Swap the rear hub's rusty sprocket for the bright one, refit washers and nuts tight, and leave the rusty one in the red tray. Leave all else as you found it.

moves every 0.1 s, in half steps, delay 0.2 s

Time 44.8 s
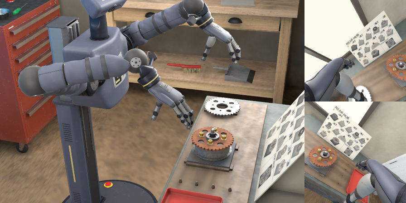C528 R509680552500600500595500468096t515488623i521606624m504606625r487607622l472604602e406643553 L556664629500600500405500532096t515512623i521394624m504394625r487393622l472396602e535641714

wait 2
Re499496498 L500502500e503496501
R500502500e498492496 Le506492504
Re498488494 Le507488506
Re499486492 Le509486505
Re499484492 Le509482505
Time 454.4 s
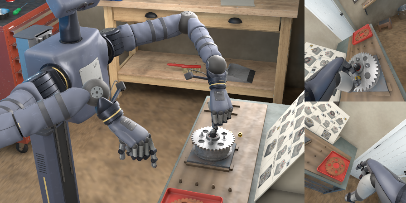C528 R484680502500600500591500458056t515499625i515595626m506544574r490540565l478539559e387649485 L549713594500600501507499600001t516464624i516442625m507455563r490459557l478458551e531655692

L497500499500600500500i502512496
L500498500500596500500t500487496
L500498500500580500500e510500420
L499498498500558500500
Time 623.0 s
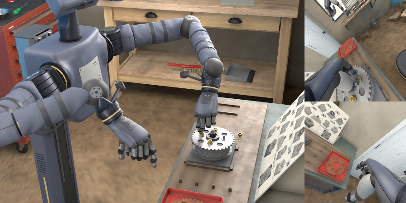C528 R483680502501600500591499458056t515499625i515595626m506544574r490540565l478539559e386649485 L536712588501600500557500582000t517459622i517447624m506455564r490457557l478459551e534655684

L503508501501574502500e506516437
L503508501501544502500
hold
hold
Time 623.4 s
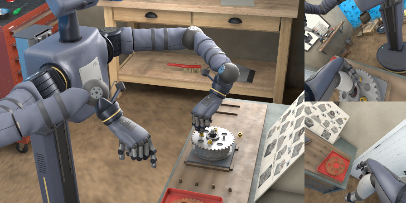C528 R483680502501600500591500458056t515499625i515595626m506544574r490540565l478539559e387649485 L536712588500600499587500549000t517460622i517447624m506455564r490457557l478459551e535659671

hold
L503504501m500500499r500500499
L503502501503496501500t500496499i501505498m500501501r500500501l500500501
L503502501501480502500t499504501i500497500m500502504r500502504
L503502501500460500500t499510502i499490501m500501506r500502508l500501505
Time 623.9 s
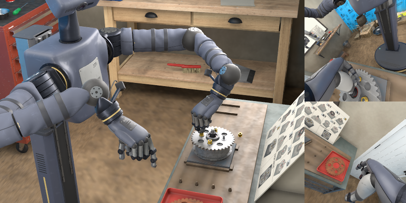C528 R484680502500600500591499458056t515499625i515595626m506544574r490540565l478539559e387649485 L536712588500600500587500550000t517460622i517447624m506455563r490457556l478459551e535659671

L501502502500438500500t498511502i498489502m500501509r500501505
L501502502500424500500t499510502i498488502r500500502e491480565
L500500500500418500500t500504501i499495501m500500505r500500502l500500502
L498498501500418500500i500499500
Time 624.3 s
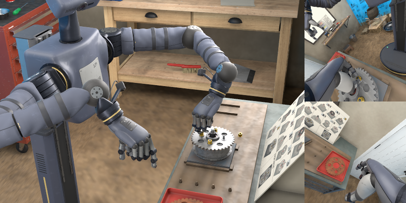C528 R484680502500600500591500458056t515499625i515595626m506544574r490540565l478539559e387649485 L537713588500600500559499581008t515470624i515436625m506457573r490459563l478460556e534657681

L498498501498428501500i500501500l500500502e489458535
L500498500498442501500r500500502l501500501
L500498500498458501500i500501500l501500501
L499500498500474500500r500501501
